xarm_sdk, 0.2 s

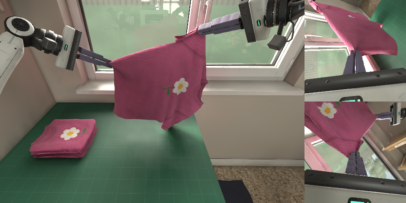R 668 -167 1248, 66 68 -31, -31 63 72, 3. L 697 168 1124, 42 -76 -50, -49 28 -83, 4. Base. Head 0 35. Camera 158 0 1322, 82 0 -57, 0 -100 0
right.set_servo_cartesian([668.1, -166.9, 1248.0, 113.5, 38.6, 151.1])
right.set_gripper_position(18)
left.set_servo_cartesian([696.6, 167.6, 1123.7, -121.3, -14.8, -142.3])
left.set_gripper_position(26)
base.move(0.0, 0.0, 0.0)
head.move(-0.1, 35.1)

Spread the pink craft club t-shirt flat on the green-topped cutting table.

right.set_servo_cartesian([681.4, -168.4, 1261.6, 111.6, 40.0, 145.9])
right.set_gripper_position(0)
left.set_servo_cartesian([706.5, 164.6, 1135.7, -121.3, -14.8, -141.8])
left.set_gripper_position(0)
base.move(-0.1, 0.0, 0.0)
head.move(-0.1, 35.0)
